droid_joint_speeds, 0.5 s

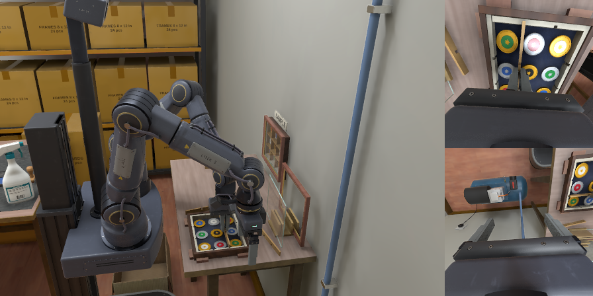R joints -3 13 -25 101 -15 61 -14, 399 -380 201, 0 0 -100, 0 100 0, 110. L joints -38 59 2 93 -26 45 151, 396 -91 44, 0 2 -100, -100 -1 0, 4. Torso joints 515. Base. Camera 179 -1153 876, 17 89 -43, 98 -18 1

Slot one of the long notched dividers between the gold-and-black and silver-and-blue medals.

[0.00, 0.00, 0.00, 0.00, 0.00, 0.00, 0.00, 0.00, 0.00, 0.00, 0.00, -0.01, 0.00, 0.01, -0.01, 1.00, 0.000, 0.000, 0.000, 0.000]
